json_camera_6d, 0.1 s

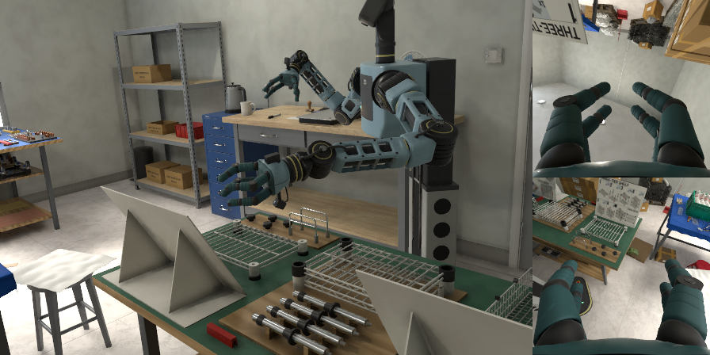R 60 -336 2008, -35 75 -57, -92 -15 37, 112, tips 19 -66 131, 19 66 131, -19 66 131, -19 -66 131. L -79 26 1052, -90 30 -32, 42 41 -81, 28, tips 19 22 131, 19 -22 131, -19 -22 131, -19 22 131. Base. Camera 627, -7 -96 -26
{"right": {"position": [0.060, -0.336, 2.008], "rotation": [-0.191, -0.648, -0.738, -0.918, -0.149, 0.368], "gripper": 0.112, "thumb": [0.019, -0.066, 0.131], "index": [0.019, 0.066, 0.131], "middle": [-0.019, 0.066, 0.131], "ring": [-0.019, -0.066, 0.131]}, "left": {"position": [-0.079, 0.026, 1.052], "rotation": [0.108, 0.864, 0.492, 0.425, 0.407, -0.809], "gripper": 0.028, "thumb": [0.019, 0.022, 0.131], "index": [0.019, -0.022, 0.131], "middle": [-0.019, -0.022, 0.131], "ring": [-0.019, 0.022, 0.131]}, "base": [0.000, 0.000, 0.000]}

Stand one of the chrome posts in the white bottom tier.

{"right": {"position": [0.060, -0.336, 2.008], "rotation": [-0.192, -0.647, -0.738, -0.918, -0.149, 0.369], "gripper": 0.112, "thumb": [0.019, -0.066, 0.131], "index": [0.019, 0.066, 0.131], "middle": [-0.019, 0.066, 0.131], "ring": [-0.019, -0.066, 0.131]}, "left": {"position": [-0.026, 0.095, 1.036], "rotation": [0.042, 0.532, 0.845, 0.687, 0.599, -0.412], "gripper": 0.027, "thumb": [0.019, 0.022, 0.131], "index": [0.019, -0.022, 0.131], "middle": [-0.019, -0.022, 0.131], "ring": [-0.019, 0.022, 0.131]}, "base": [0.000, 0.000, 0.000]}
